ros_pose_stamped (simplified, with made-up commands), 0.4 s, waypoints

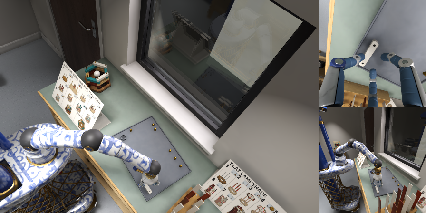R 401 -491 74, 0 0 -100, 99 -12 0, 44, tips 0 -30 147, 26 15 147, -25 15 146. Base. Camera 57 -649 1423, 47 30 -83, 71 -69 15
pose: {position: {x: 0.4005, y: -0.4910, z: 0.0741}, orientation: {x: 0.750, y: 0.662, z: 0.002, w: 0.001}}
gripper: {position: 0.0439}
thumb: {thumb_x: 0.0000, thumb_y: -0.0301, thumb_z: 0.1469}
index: {index_x: 0.0259, index_y: 0.0154, index_z: 0.1467}
middle: {middle_x: -0.0253, middle_y: 0.0153, middle_z: 0.1462}
base: {forward: 0.0000, left: 0.0000, turn_left: 0.000}

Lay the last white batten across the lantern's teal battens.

pose: {position: {x: 0.3942, y: -0.5012, z: 0.0570}, orientation: {x: 0.758, y: 0.652, z: 0.002, w: 0.001}}
gripper: {position: 0.0442}
thumb: {thumb_x: 0.0000, thumb_y: -0.0295, thumb_z: 0.1469}
index: {index_x: 0.0259, index_y: 0.0161, index_z: 0.1461}
middle: {middle_x: -0.0259, middle_y: 0.0160, middle_z: 0.1462}
